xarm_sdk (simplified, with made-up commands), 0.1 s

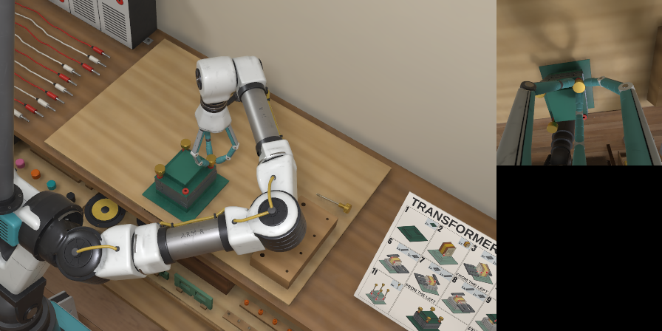R 523 -184 922, 0 0 -100, -60 -80 0, 19, tips 0 -16 198, 14 8 199, -14 8 199. Base. Camera -334 -823 2343, 51 31 -80, 60 -80 6
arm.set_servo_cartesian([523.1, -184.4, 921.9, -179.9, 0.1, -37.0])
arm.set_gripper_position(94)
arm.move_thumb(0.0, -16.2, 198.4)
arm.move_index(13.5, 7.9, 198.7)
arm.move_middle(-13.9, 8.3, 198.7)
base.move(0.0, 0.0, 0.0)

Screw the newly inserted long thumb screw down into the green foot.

arm.set_servo_cartesian([523.6, -183.5, 922.1, -180.0, 0.2, -73.5])
arm.set_gripper_position(21)
arm.move_thumb(0.0, -2.2, 193.8)
arm.move_index(-5.0, -1.2, 191.3)
arm.move_middle(4.7, -3.5, 190.8)
base.move(0.0, 0.1, 0.0)
